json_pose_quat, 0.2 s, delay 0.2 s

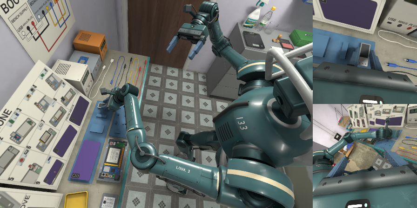R 396 -154 338, 17 86 -48, 82 -39 -41, 110. L 660 52 23, 62 18 -76, 29 -96 0, 30. Base. Camera 339 368 750, 10 -52 -85, -91 -39 14
{"right": {"position": [0.396, -0.154, 0.338], "rotation": [0.410, -0.777, -0.368, -0.306], "gripper": 0.110}, "left": {"position": [0.660, 0.052, 0.023], "rotation": [0.048, -0.929, -0.136, -0.341], "gripper": 0.030}, "base": [0.000, 0.000, 0.000]}

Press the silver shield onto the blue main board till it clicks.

{"left": {"position": [0.640, 0.079, 0.044], "gripper": 0.028}}
